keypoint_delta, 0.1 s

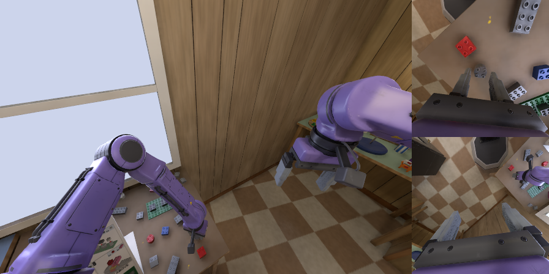R 242 305 207, 0 100 0, -99 0 13, 94. L -43 748 227, 0 100 0, -96 0 29, 42. Base. Camera 794, 0 61 79, 100 0 0

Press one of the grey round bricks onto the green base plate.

R500500500 L500502500501500500500500500 B500500500
